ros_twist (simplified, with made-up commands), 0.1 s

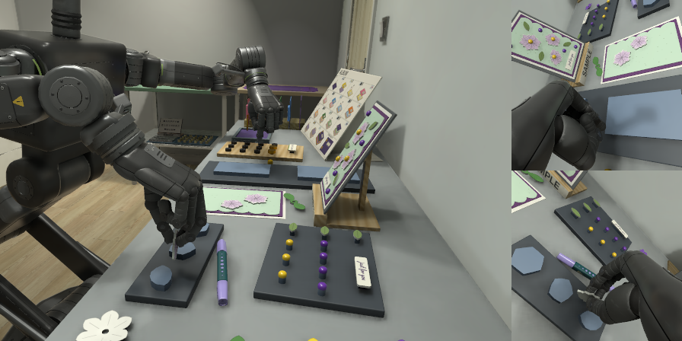R 529 -368 67, 0 0 -100, 94 33 0, 0, tips 15 39 124, 23 54 125, 6 55 125, -10 41 62, -21 40 56. L 514 126 93, 0 0 -100, -66 75 0, 0, tips 21 -44 80, 17 -48 124, 7 -44 74, -10 -40 66, -22 -39 60. Base. Camera 763 -785 325, -26 91 -32, 96 28 3

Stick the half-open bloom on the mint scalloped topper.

right_twist: {linear: {x: 0.000, y: 0.000, z: 0.000}, angular: {x: 0.00, y: 0.00, z: 0.00}}
right_gripper: {position: 0.000}
right_thumb: {thumb_x: 0.000, thumb_y: 0.000, thumb_z: 0.000}
right_index: {index_x: 0.000, index_y: 0.000, index_z: 0.000}
right_middle: {middle_x: 0.000, middle_y: 0.000, middle_z: 0.000}
right_ring: {ring_x: 0.000, ring_y: 0.000, ring_z: 0.000}
right_little: {little_x: 0.000, little_y: 0.000, little_z: 0.000}
left_twist: {linear: {x: 0.000, y: 0.000, z: 0.000}, angular: {x: 0.00, y: 0.00, z: 0.00}}
left_gripper: {position: 0.000}
left_thumb: {thumb_x: 0.000, thumb_y: 0.000, thumb_z: 0.000}
left_index: {index_x: 0.000, index_y: 0.000, index_z: 0.000}
left_middle: {middle_x: 0.000, middle_y: 0.000, middle_z: 0.000}
left_ring: {ring_x: 0.000, ring_y: 0.000, ring_z: 0.000}
left_little: {little_x: 0.000, little_y: 0.000, little_z: 0.000}
cmd_vel: {linear: {x: 0.000, y: 0.000}, angular: {z: 0.00}}
